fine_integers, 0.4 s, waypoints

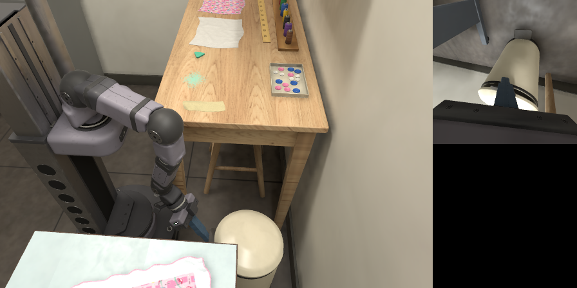R 425 -181 355, 57 -29 -77, 18 96 -23, 0. Camera 502 -656 1382, -6 67 -74, 100 8 -1
42484,-18113,35545,1357,24799,-3673,0

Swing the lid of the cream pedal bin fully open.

43974,-18162,43136,1354,24771,-3681,0
